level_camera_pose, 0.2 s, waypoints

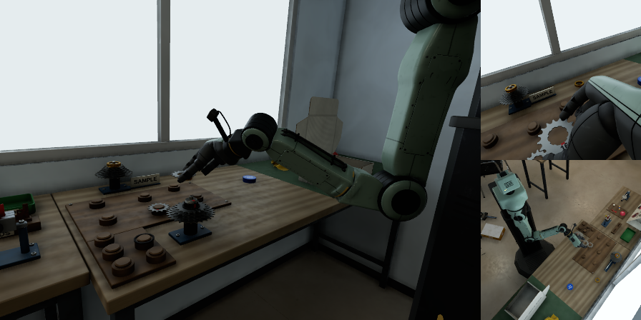R -140 211 717, -73 68 -3, -6 -2 100, 40, tips 19 16 149, 20 97 150, 8 53 81, -13 50 71. Base. Camera 331, 1 23 97, 100 -6 0
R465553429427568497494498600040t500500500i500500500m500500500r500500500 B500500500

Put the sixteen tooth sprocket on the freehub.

R469553417427568501499498600025t502505500i500495500m500500499
